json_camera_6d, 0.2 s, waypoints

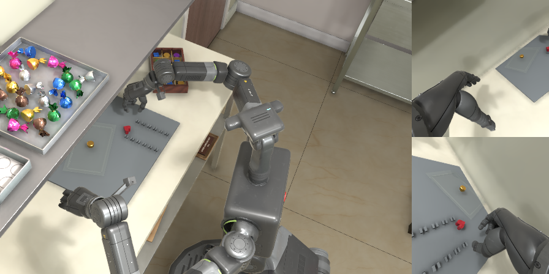R -283 -107 1856, -16 62 77, -98 3 -22, 19, tips 15 23 124, 15 70 125, 7 43 74, -10 40 66, -21 39 59. L -342 205 1364, -15 46 87, 81 57 -16, 96, tips 15 12 123, 21 -106 124, 4 -106 125, -13 -107 122, -28 -104 102. Base. Camera 1495, 13 -62 -77
{"right": {"position": [-0.283, -0.107, 1.856], "rotation": [0.155, 0.786, -0.599, -0.976, 0.026, -0.218], "gripper": 0.019, "thumb": [0.015, 0.023, 0.124], "index": [0.015, 0.070, 0.125], "middle": [0.007, 0.043, 0.074], "ring": [-0.010, 0.040, 0.066], "little": [-0.021, 0.039, 0.059]}, "left": {"position": [-0.342, 0.205, 1.364], "rotation": [0.571, -0.681, 0.459, 0.808, 0.566, -0.165], "gripper": 0.096, "thumb": [0.015, 0.012, 0.123], "index": [0.021, -0.106, 0.124], "middle": [0.004, -0.106, 0.125], "ring": [-0.013, -0.107, 0.122], "little": [-0.028, -0.104, 0.102]}, "base": [0.000, 0.000, 0.000]}

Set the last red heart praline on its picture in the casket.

{"right": {"position": [-0.305, -0.058, 1.841], "rotation": [0.392, 0.749, -0.534, -0.907, 0.217, -0.361], "gripper": 0.019, "thumb": [0.015, 0.023, 0.124], "index": [0.015, 0.070, 0.125], "middle": [0.006, 0.044, 0.073], "ring": [-0.010, 0.040, 0.065], "little": [-0.022, 0.040, 0.058]}, "left": {"position": [-0.341, 0.204, 1.364], "rotation": [0.569, -0.682, 0.460, 0.809, 0.564, -0.166], "gripper": 0.096, "thumb": [0.015, 0.012, 0.123], "index": [0.021, -0.106, 0.124], "middle": [0.004, -0.106, 0.125], "ring": [-0.013, -0.107, 0.122], "little": [-0.028, -0.104, 0.102]}, "base": [0.000, 0.000, 0.000]}
